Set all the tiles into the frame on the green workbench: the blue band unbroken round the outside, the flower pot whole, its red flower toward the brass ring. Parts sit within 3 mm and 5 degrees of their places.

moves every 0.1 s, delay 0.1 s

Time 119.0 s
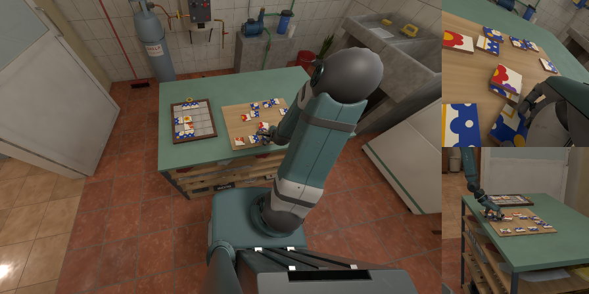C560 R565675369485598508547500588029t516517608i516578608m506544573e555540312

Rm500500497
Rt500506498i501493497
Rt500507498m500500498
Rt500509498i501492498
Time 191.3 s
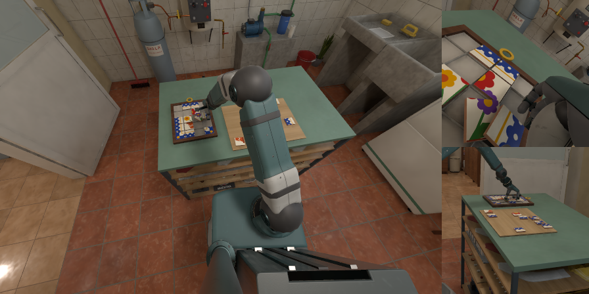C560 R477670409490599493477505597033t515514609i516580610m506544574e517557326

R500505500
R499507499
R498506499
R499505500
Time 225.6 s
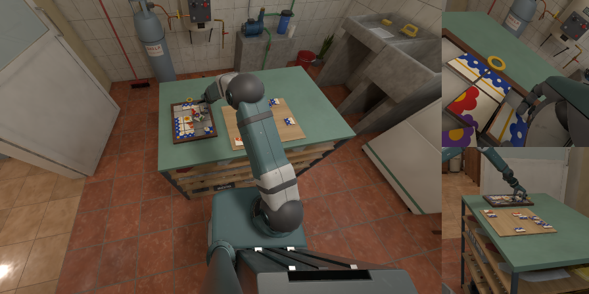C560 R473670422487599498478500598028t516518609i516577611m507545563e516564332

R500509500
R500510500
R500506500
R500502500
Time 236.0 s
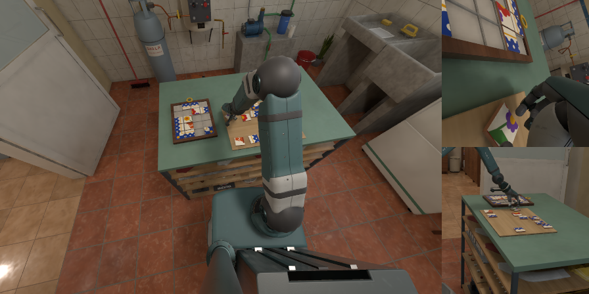C560 R514671409529593523438500578018t516524610i516571614m506543572e530550324

Rt500500501i500500498m500501500
R500502500t501493497i500506494m500500503
R501507501500501500500t500493498i499506496m500500502
R501510501499501501500
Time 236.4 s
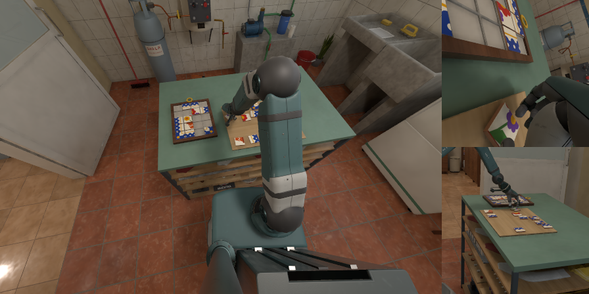C560 R514672409529593523438500579024t516519608i516574609m506543574e530551325

R500509501
R500506500500500500500
R500503500t500499500
R500502500499502501500
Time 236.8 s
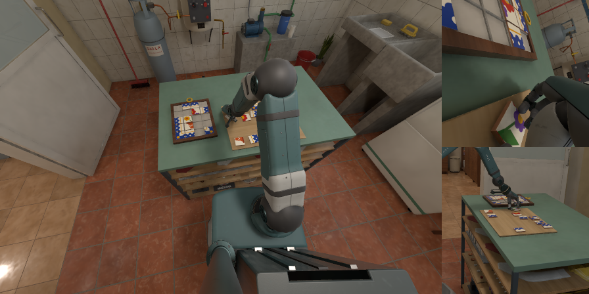C560 R514675409529593523439500579032t516515609i515579609m506543574e530553327

R501501500497505504500
R501500501496509506500
R501499501495512508500
R501500501495513509500
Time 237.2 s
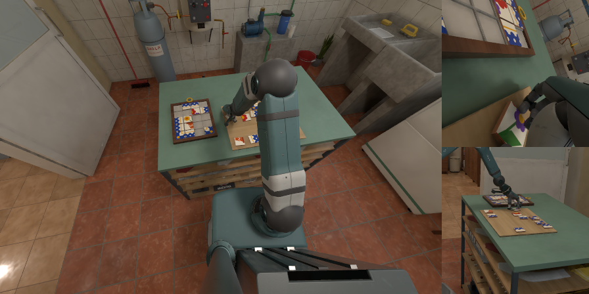C560 R514676409523596514448500585032t516514608i515579609m506543574e530553327

R501500501495514510500
R501500501496515510500
R501500501496515510500
R501500500497514510500
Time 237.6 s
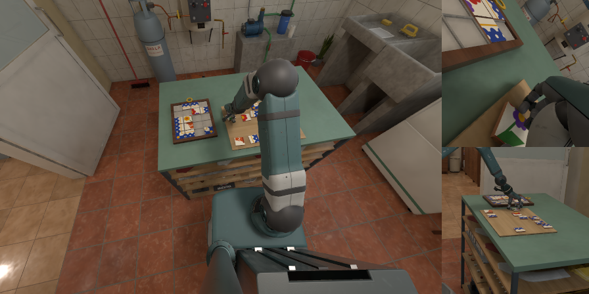C560 R514676409511599504467500594032t516514608i515580609m506543574e531554328

R502500500497514510500
R502500500497515510500t500503500i500497500
R501500501498515510500t500509499i501491498m500500497
R501500500499514510500t501515497i502486496
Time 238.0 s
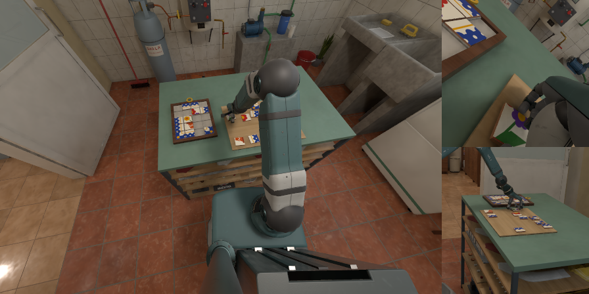C560 R514676409499600500485500599031t516515609i516578609m506543574e532554328

R501501500500514510500t501513497i502488496m500500497
R502501500500515511500t501511498i502489497m500500497
R502501500501515511500t501512497i502488496m500500497
R502501499501514511500t501513497m500500497
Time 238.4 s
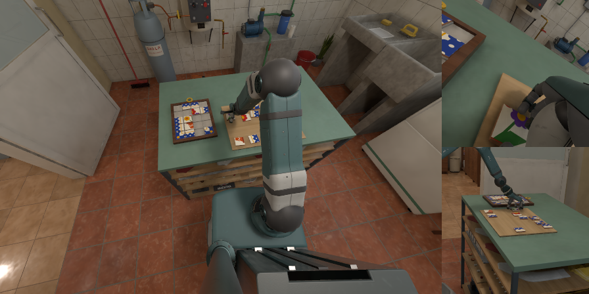C560 R514676409483599501506500600029t516516608i516578609m506543570e533554328

R502501499501513511500i502487496m500500497
R501501499502512510500
R501501499502510508500m500500497
Rt500507499i501493498m500500499
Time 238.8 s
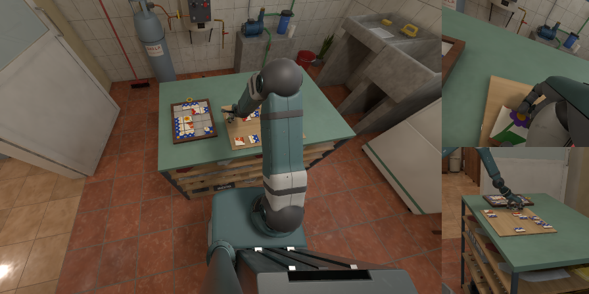C560 R514675409470595508524500597029t516517608i516578609m506543567e533553328

R500500500500499499500t499500500i499500500m500500501
R499499501499494495500t500500501i500500501m500500502
R499498501499491493500
R499497501499491493500
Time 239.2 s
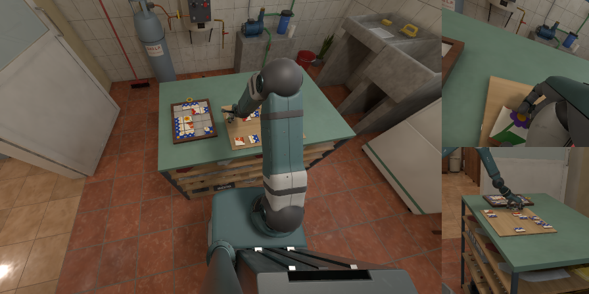C560 R514675409472596507522500598029t516516609i516578610m506543567e533553328

R499497500499492493500
R499498500499494495500t500499500m500500501
Rt499498500i499501500m500500504
R500501500i499502500m500500505
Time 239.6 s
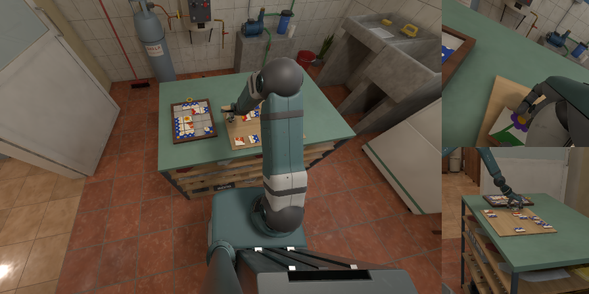C560 R514674409479598503511499599030t516516609i516578610m506543569e533553327

R500503500m500500505
R500503500
R500502500
R500501500
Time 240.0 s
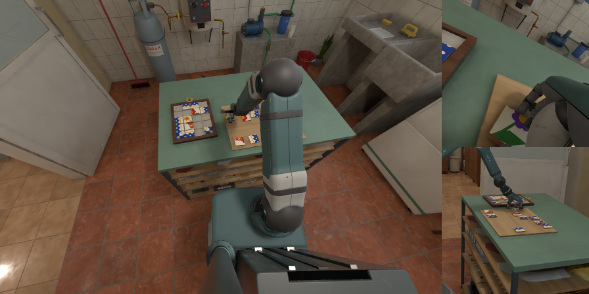C560 R514675409479598503511499599032t516515609i515579610m506543574e533553328

Rt501503497i501496497
hold
Rt500502498i500500499
Rt499502501i500498501
Rt499503501i500497501m500500498
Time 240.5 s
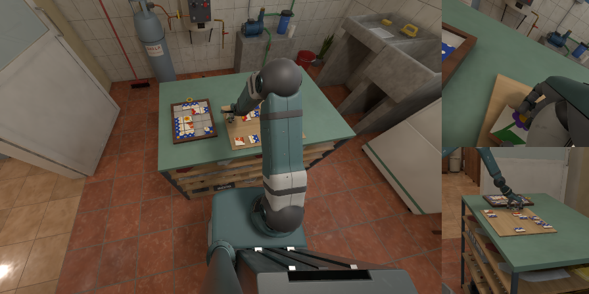C560 R514675409479598503511499599029t516517607i516578608m506543574e533553328

Rt500504499i501495499
Ri501496498m500500498
hold
Ri500495498m500500499
Rt500505498m500500499
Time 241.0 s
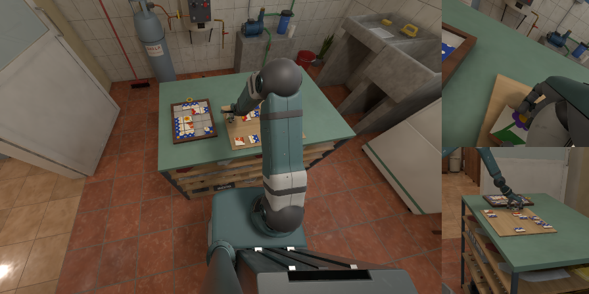C560 R514675409479598503512499599029t516517607i516578608m506543572e533553328

hold
R500499500t500506498i501493498m500500499
hold
R500498500t499507499i501491498m500500499
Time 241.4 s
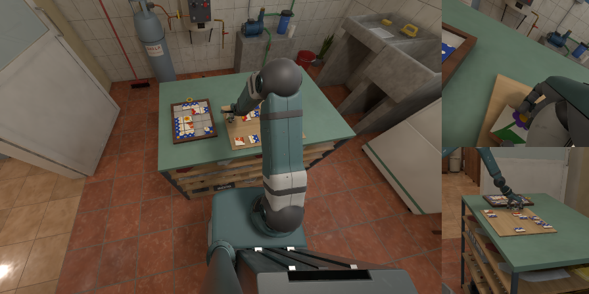C560 R514675409479598503511499599028t517518607i516578608m506543570e533553328

R500497500
R499493500t500508498i502490497m500500499
R496488500499499500500
R486486501499497500500t501511497i502489497m500500499
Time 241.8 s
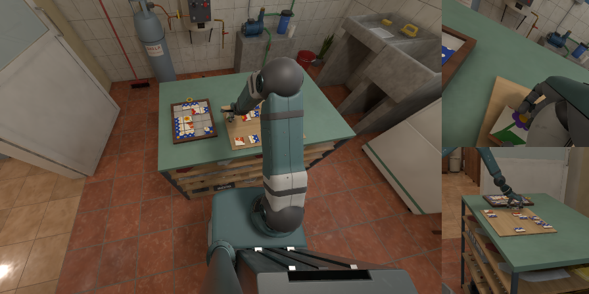C560 R513673409479598502511500599028t516517607i516578608m506543569e533552326

R471487503500494500500
R458490503500492500500t500512497i501488496m500501498
R449493502500490500500i501487496
R445496500500490500500t500513496i501486495
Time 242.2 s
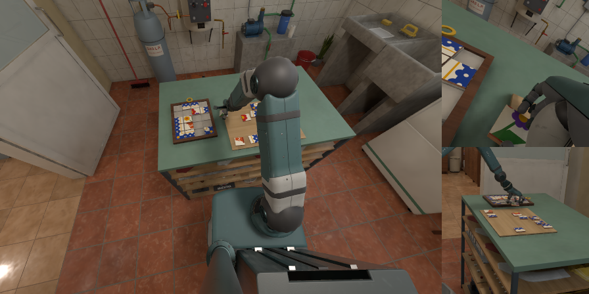C560 R498668410480598500501500600029t516517608i516578608m506544567e527551325

R443498497500490500500i502486495
R444500495500490500500t500514496i502485495
R445502493500490500500m500500499
R451503493500491500500t500515495i502484494
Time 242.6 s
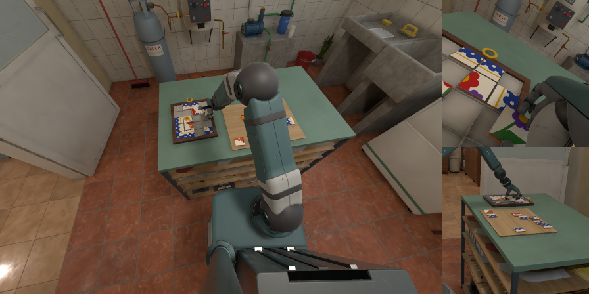C560 R475668408480598497486500599029t517517608i516578608m506544567e518555325

R459504492500493501500
R470504494501495501500t501516495i503483494
R482505495t500517494m500500499
R491504497500499500500i503482493
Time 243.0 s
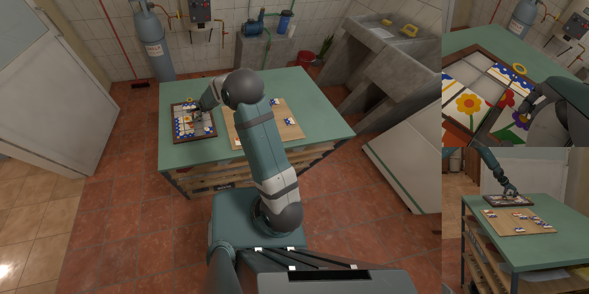C560 R463670406480598496479500598028t517517608i516578608m506544566e513557325

hold
R498500500500500500500t500519493i503480492m500500499
R499500500
hold
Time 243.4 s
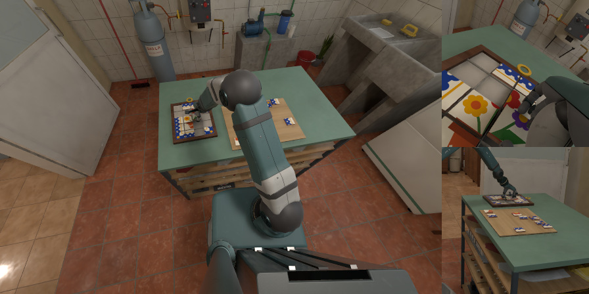C560 R461671405480598495478500598028t517518608i516578608m506544565e511558325

R500502500500499499500t500520492i504479492m500500499
R499504500501496497500
R499507500501495497500t500521492i503478491
R500508500
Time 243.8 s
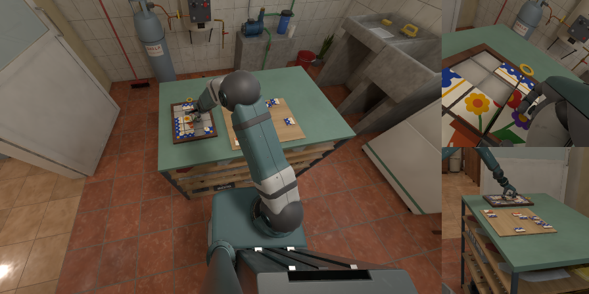C560 R461672405483598495475500597028t517518608i517578608m506544564e511559325

R500507500t501522491i504476490
R500504500
R500502500t500519492i504480492m500501499
R500502500500500500500t499516494i502482494
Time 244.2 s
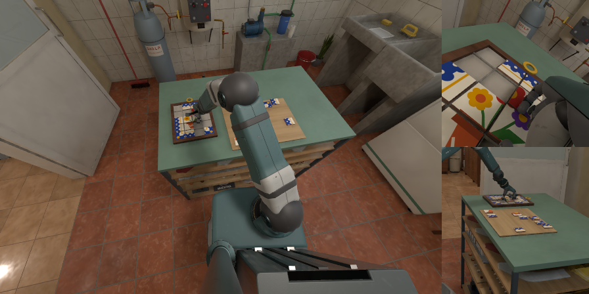C560 R461674405483599496474500596028t518518608i517578608m506545564e510560326

Rt498514495i501484495
Rt498512495i501486495m500500499
Rt499511495i502487496
Rt499510496i502488496
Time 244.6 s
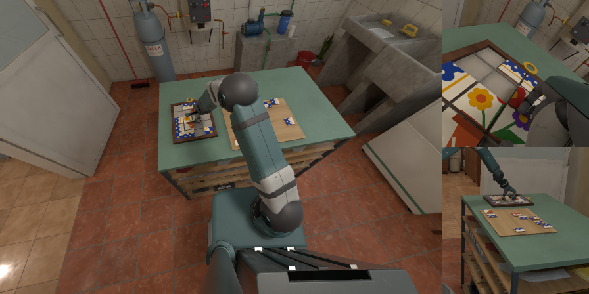C560 R461674406483599496474500596029t517518608i516578608m506545563e510561326

hold
Rt499505498i501494498
Rt500500501i499500500
R500500500t500498501i499502504
Rt499496504i499505508
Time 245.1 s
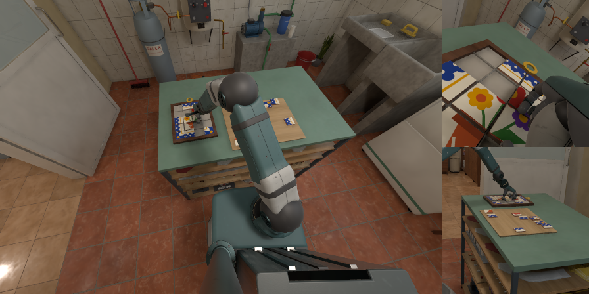C560 R461674406483599496474500596029t517517608i516578608m506545562e510561326

Rt499496503
hold
R500504500i500507503
R499503500i499508503
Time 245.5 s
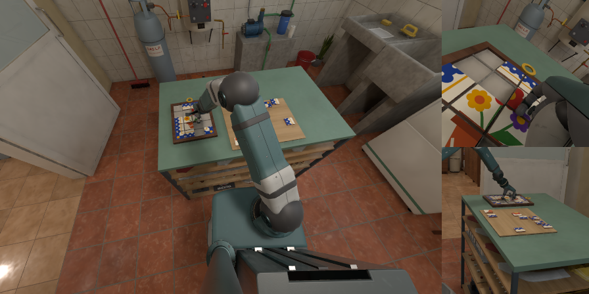C560 R461673406483599497473499596033t516513611i516577614m506545562e511560326

R501499501i499509503
R504493504499500499500i499510503
R513490512500501498500i499510502
R525489521501501497500t500498502i499505500m500500501
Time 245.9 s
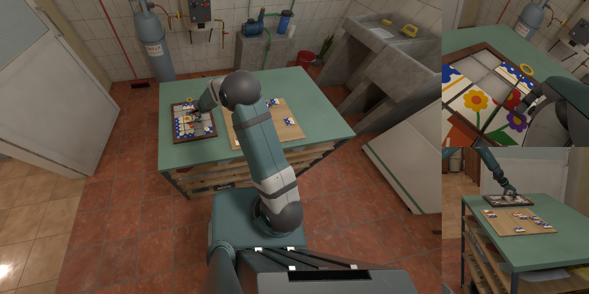C560 R464671407484599497474499596038t516513611i515586617m506545562e512559326

R537491526502501496500t499502500i500496499m500498512
R543493529503502495500t500510498i501486499m500498510
R547495530503502495500t500503499i501494498m500499509
R549496529502502494500t500509499i501488498m500501501
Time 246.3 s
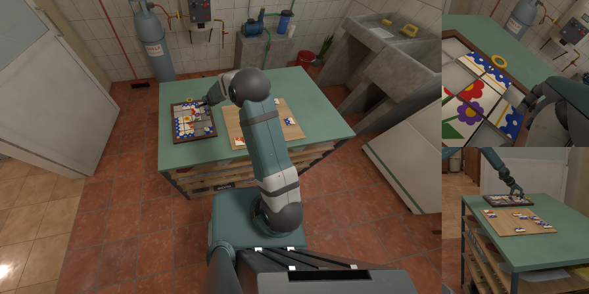C560 R480668419491600500476497597026t516518611i516577616m506543573e519559329

R551497527502502494500t501515497i502482495m500500497
R552498525502502494500t500495498i500504495m500500501
R553498524503502494500t500496500i500505499m500500501
R553499522502502494500t500488500i499513498m500500503
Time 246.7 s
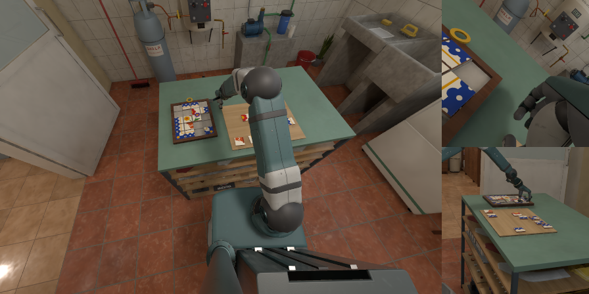C560 R501667430499600503478497598023t516520610i516574611m506543573e527561333

R554500520502502494500
R555499518502501494500
R556499516502501494500
R556500514501502494500
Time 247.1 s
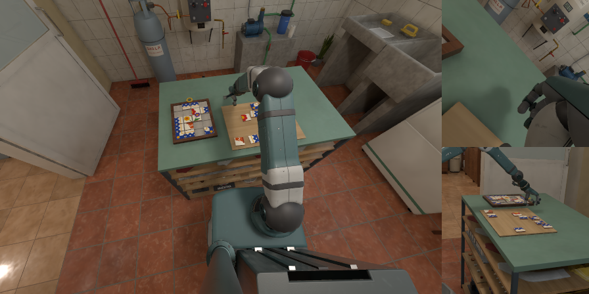C560 R524666438508600506480496598032t516514609i516580610m506543574e536563336

R556501513501502494500
R556501510501502494500
R557502508501502494500
R557502507500502494500
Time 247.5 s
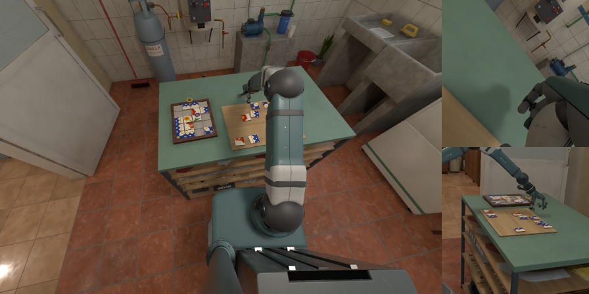C560 R547667442516599506482496598032t516514609i516580610m506543574e545566338

R557502505500502494500
R557502503500501494500
R557503500500501494500
R555504499500502494500
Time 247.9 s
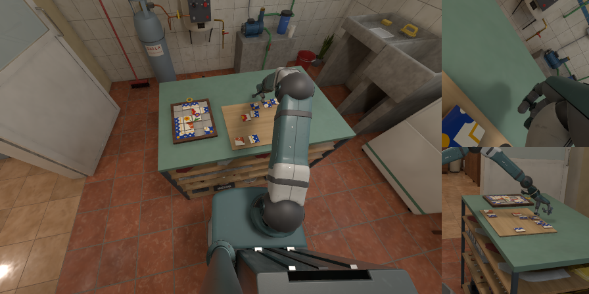C560 R570668444524597506484498599032t516514609i516580610m506543574e554570339

R550505498500502495500
R542505498500501496500
R531505498499501497500
R520505498
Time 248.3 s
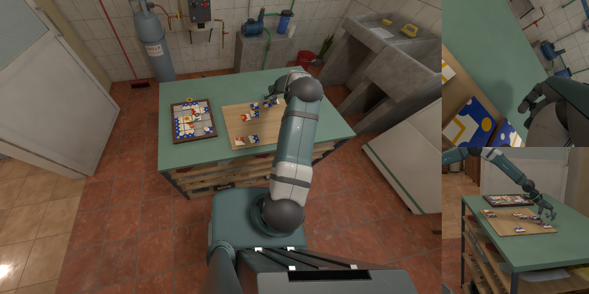C560 R588670443530595504486500599032t516514609i516580610m506543574e561573340

R510504498500500499500
R504502499
hold
hold
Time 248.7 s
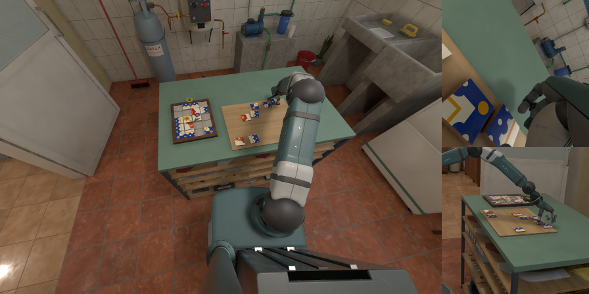C560 R590671443531595504486500599032t516514609i516580610m506543574e562574340

hold
R501505500
R501509500500501500500
R501511500
R501508500
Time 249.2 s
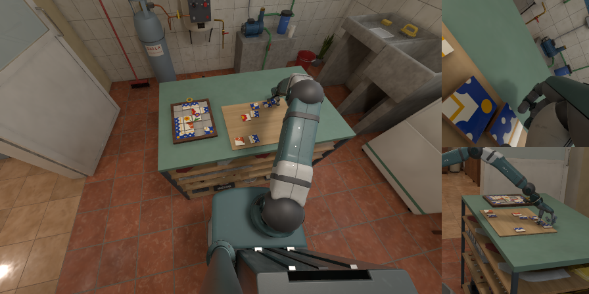C560 R591674443531595504487500599032t516514609i516580610m506543574e563576341

R500505500500500500500
R500503500
hold
hold
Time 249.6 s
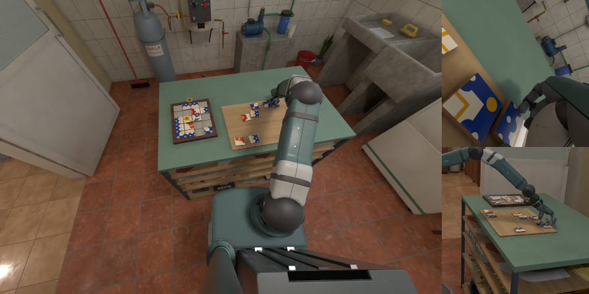C560 R591676443531595504487500599032t516514609i516580610m506543574e563577341

Rt500503497i500496498
Rt500508499i501491498m500500498
Rt501517497i503483495m500500497
Rm500500497
Rt501515497i502486495m500500497
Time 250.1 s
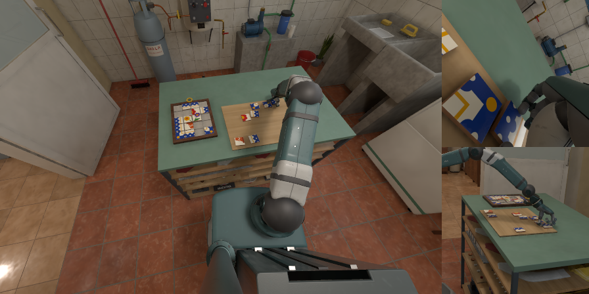C560 R591675443531595504487500599028t516517609i516577609m506543572e563577341

R504501499500502501500t501515496i502485494m500500497
R507501499500505503500t500512497i501488496
R507501500500509507500t500504499i501496499m500500501
R504501501500512509500t500500501i500500501m500500502
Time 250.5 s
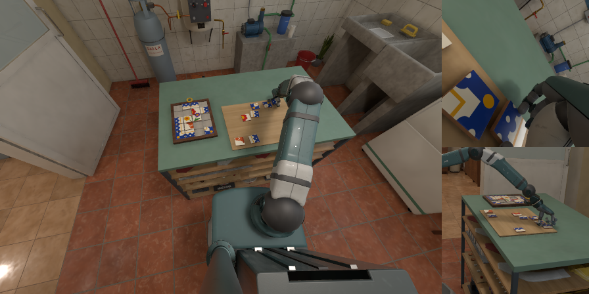C560 R592675443526596502494500600028t516517608i516577609m506543569e564577341

R502501501500513510500
R501501500500514511500
R501501500501514511500
R502501500502514510500
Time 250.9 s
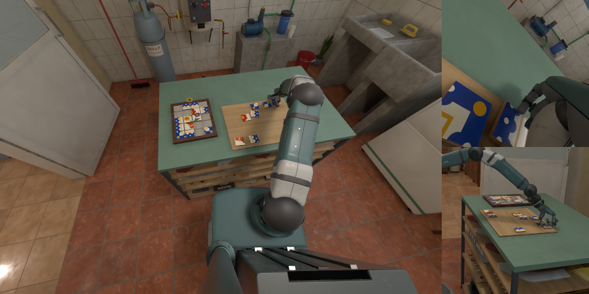C560 R592675443512599499513500599030t515516609i516578610m506543571e565579341

R502502500502514510500t501501500
R502502500502514510500t500501500i499499499m500500503
R502501500503515510500t500502500i500497499m500500502
R502501499504515510500m500501500
